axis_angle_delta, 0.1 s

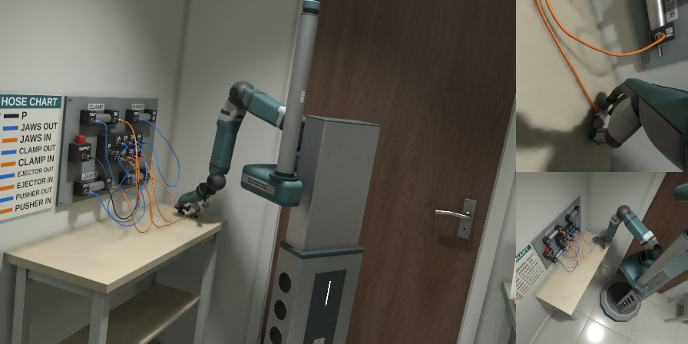R 588 121 1, 32 -27 -91, 76 64 7, 12, tips 17 28 107, 17 65 108, 6 43 74. Base. Camera -1251 1144 602, 79 -58 -18, -56 -81 15

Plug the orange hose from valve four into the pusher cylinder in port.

position: 1.2 0.9 0.0; rotation: -0.54 -0.48 0.69 6.5; gripper: 1.2; thumb: 0.0 0.0 0.0; index: 0.0 0.0 0.0; middle: 0.0 0.0 0.0
base: 0.0 0.0 0.0
